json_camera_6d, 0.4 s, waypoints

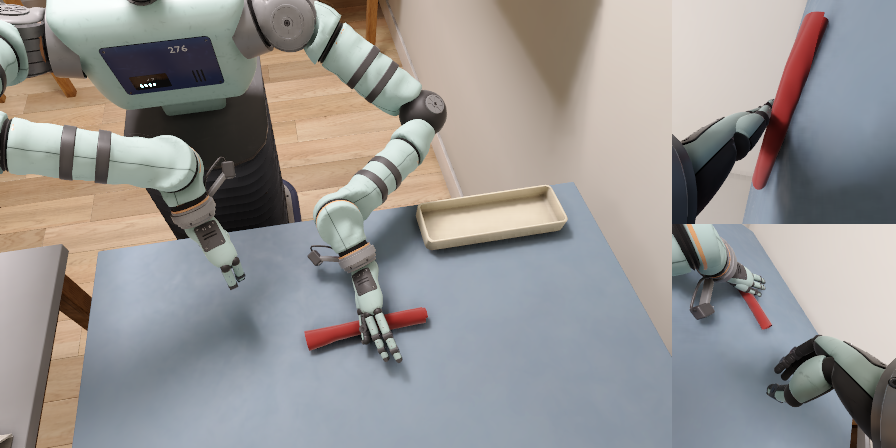R -172 78 768, 2 55 84, 50 72 -48, 16, tips 13 25 104, 18 53 105, 3 54 106. L 89 172 813, 49 66 57, -11 -61 79, 22, tips 43 -90 61, 23 -121 81, 4 -128 86. Base. Camera 766, -2 -54 -84
{"right": {"position": [-0.172, 0.078, 0.768], "rotation": [0.865, -0.431, 0.258, 0.502, 0.719, -0.481], "gripper": 0.016, "thumb": [0.013, 0.025, 0.104], "index": [0.018, 0.053, 0.105], "middle": [0.003, 0.054, 0.106]}, "left": {"position": [0.089, 0.172, 0.813], "rotation": [-0.865, 0.449, 0.225, -0.110, -0.606, 0.788], "gripper": 0.022, "thumb": [0.043, -0.090, 0.061], "index": [0.023, -0.121, 0.081], "middle": [0.004, -0.128, 0.086]}, "base": [0.000, 0.000, 0.000]}

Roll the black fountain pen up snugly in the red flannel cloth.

{"right": {"position": [-0.171, 0.079, 0.768], "rotation": [0.865, -0.431, 0.259, 0.502, 0.719, -0.481], "gripper": 0.016, "thumb": [0.013, 0.025, 0.104], "index": [0.018, 0.053, 0.105], "middle": [0.004, 0.053, 0.105]}, "left": {"position": [0.099, 0.209, 0.797], "rotation": [-0.861, 0.450, 0.238, -0.108, -0.618, 0.778], "gripper": 0.026, "thumb": [0.049, -0.085, 0.064], "index": [0.023, -0.121, 0.081], "middle": [0.004, -0.129, 0.086]}, "base": [0.000, 0.000, 0.000]}
